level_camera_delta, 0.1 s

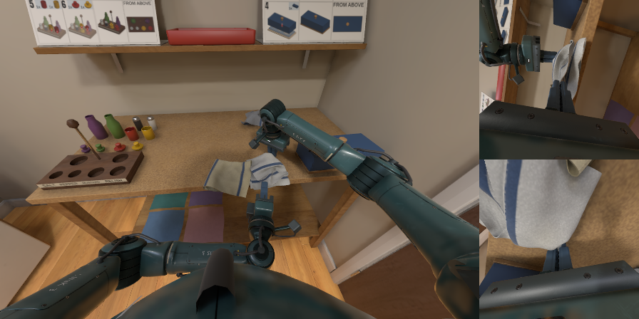R 133 412 497, 16 96 21, -77 -1 64, 3. L 81 411 334, 16 0 99, 1 100 0, 2. Base. Head -6 41. Camera 476, 0 66 75, 100 0 0

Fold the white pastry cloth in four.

R500500500500500500499 L492500500500505500499 E501500
